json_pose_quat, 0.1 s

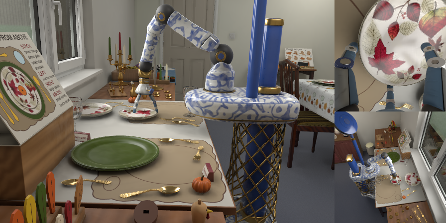R 457 -196 32, 6 12 -99, 100 6 7, 142, tips 0 -81 147, 70 41 147, -70 41 147. Base. Camera 318 1464 457, 0 -97 -25, -100 0 2
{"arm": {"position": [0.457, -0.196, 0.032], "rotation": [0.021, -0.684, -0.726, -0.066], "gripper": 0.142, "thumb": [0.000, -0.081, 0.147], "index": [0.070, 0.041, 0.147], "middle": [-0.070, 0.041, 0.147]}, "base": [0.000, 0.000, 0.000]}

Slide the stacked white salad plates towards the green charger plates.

{"arm": {"position": [0.475, -0.159, 0.031], "rotation": [0.022, -0.684, -0.726, -0.068], "gripper": 0.132, "thumb": [0.000, -0.078, 0.147], "middle": [-0.066, 0.038, 0.149]}}
